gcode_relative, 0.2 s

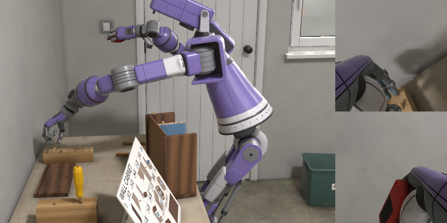R 557 -324 453, 67 -66 -34, 73 66 16, 33, tips -4 21 121, 21 65 124, 4 74 126, -16 67 122. L 690 219 90, 4 1 -100, -96 -27 -4, 15, tips 15 -31 125, 23 -62 125, 6 -62 125, -10 -40 66. Base. Camera -113 1970 791, 16 -94 -29, -99 -17 -1

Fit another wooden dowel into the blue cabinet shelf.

T1 G91 G1 X0.0 Y0.0 Z0.0 A0.0 B0.0 C0.0 S17.8
T2 G91 G1 X0.9 Y1.3 Z-11.4 A-0.1 B0.5 C0.0 S14.9
